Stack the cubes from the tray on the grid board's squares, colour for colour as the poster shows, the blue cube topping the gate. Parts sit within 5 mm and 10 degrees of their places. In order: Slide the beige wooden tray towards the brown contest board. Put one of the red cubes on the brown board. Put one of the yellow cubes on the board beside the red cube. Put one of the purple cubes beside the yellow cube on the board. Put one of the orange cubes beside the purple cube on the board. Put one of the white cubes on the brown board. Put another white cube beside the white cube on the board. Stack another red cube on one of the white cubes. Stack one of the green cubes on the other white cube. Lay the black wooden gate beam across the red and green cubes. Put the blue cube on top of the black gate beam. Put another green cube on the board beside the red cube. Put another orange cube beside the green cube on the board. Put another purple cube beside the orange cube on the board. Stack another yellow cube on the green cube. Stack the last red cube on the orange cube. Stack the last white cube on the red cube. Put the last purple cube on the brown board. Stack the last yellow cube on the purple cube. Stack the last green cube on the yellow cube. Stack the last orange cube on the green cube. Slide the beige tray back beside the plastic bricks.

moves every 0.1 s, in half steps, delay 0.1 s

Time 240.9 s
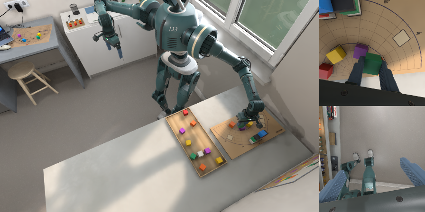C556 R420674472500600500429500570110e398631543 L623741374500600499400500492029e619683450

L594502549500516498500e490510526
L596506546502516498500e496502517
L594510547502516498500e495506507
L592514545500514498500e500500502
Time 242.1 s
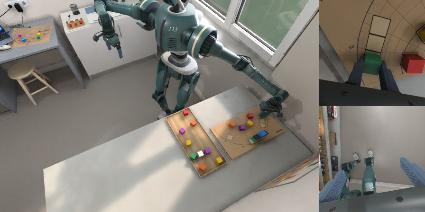C556 R420674472500600500429500570110e398631543 L668753397500600499401500517029e618684452

hold
L500502500
hold
L500502500500500500513
hold
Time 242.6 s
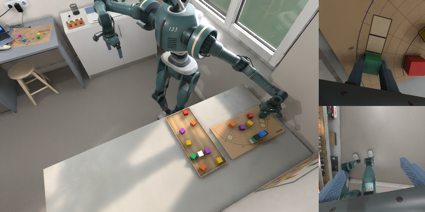C556 R420674472500600500429500570110e398631543 L668754397500600499401500517029e618684452

hold
hold
hold
hold
L500482500
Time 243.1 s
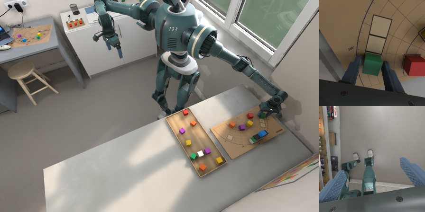C556 R420674472499600500429500570110e398631543 L668754397500600499401500517042e618684452

L496460501
L482438499500496500500e500496524
L461430496500490500500e490510528
L432446492500484500500e480520531
